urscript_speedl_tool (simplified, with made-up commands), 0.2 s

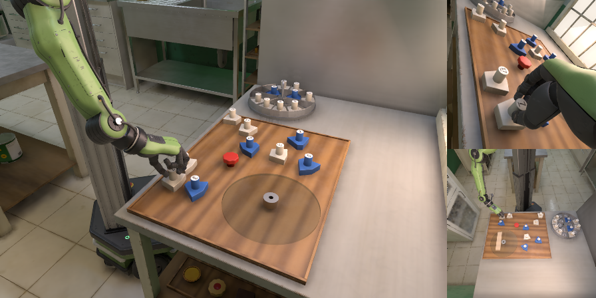R -141 510 660, 13 99 9, 89 -15 42, 17, tips 15 31 124, 24 63 125, 6 64 125, -10 40 63. Base. Camera 568, 0 56 83, 100 1 0

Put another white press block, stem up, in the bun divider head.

speedl(in_tool([-0.008, 0.016, -0.106, 0.00, 0.51, 0.08]), a=5)
rq_move(250)
set_thumb([0.001, 0.011, -0.004])
set_index([-0.002, -0.006, -0.004])
set_middle([0.000, -0.006, 0.000])
set_ring([0.000, 0.000, -0.009])
set_base([0.000, 0.000, 0.00])
